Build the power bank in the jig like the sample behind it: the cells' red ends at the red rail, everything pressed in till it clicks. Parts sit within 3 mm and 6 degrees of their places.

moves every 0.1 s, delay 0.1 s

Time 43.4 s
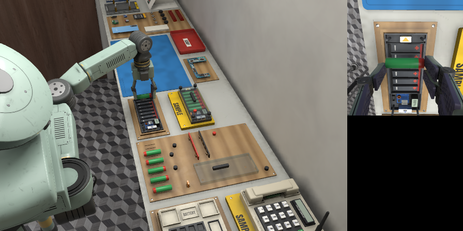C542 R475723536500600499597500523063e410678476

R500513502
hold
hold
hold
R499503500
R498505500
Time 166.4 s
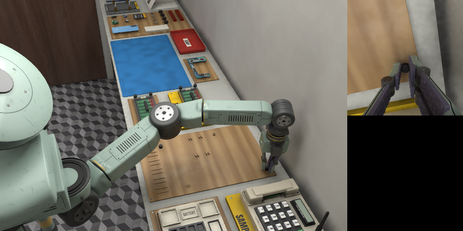C542 R588735448500600500600500498012e499683450

R498480500
R492469503
R482465508
R465473516
R450483521e452488537
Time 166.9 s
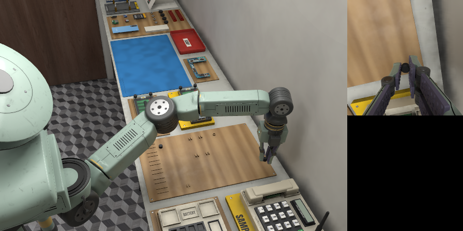C542 R584723450500600500600500498012e496677451

R441492525e443493540
R439497527
R437500528
R436501527
R438501526
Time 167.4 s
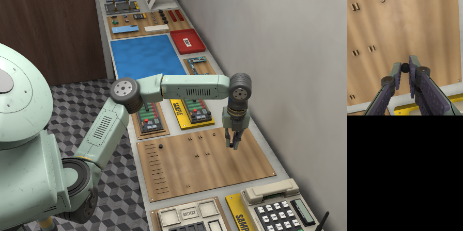C542 R554720463501600500600499498012e467673469

R437501527
R437500527
R437500527
R438501527
R438501527
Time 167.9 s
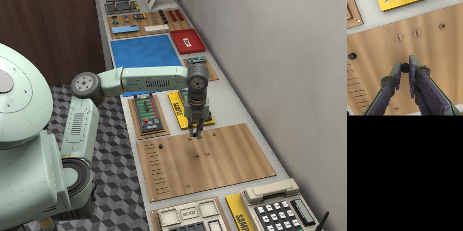C542 R522720476501600500600499498012e435672476

R437500528e441509495
R438500527e444511492
R439501526
R443502524
R451504521
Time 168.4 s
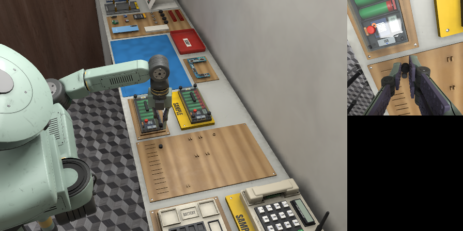C542 R491720490500600500600500498012e406676473

R459507518
R474511512
R486513506
R495510502
hold
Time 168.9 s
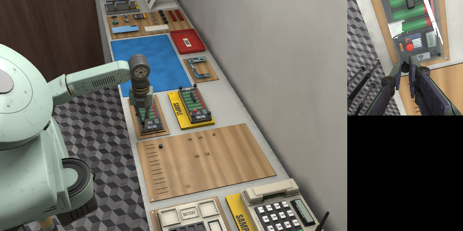C542 R476724496500600500600500498012e392680469

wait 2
R501502500
R501505501500501500500
R500507501
R500507500
R500507500
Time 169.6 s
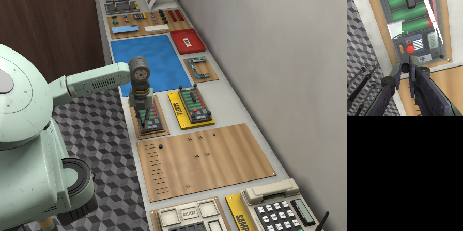C542 R476726497500600499600500497012e392682469

R500508500
R500509500
R500511500
R500511501
hold
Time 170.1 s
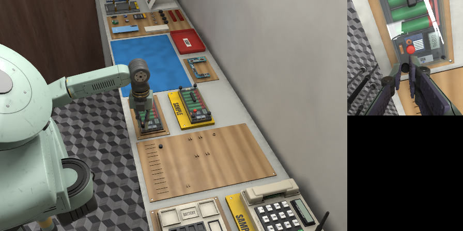C542 R476728496500600500600500497012e391682469

hold
R500507501
R500503501
R500501501
R500500501500500500510
R500500501501500500508
hold
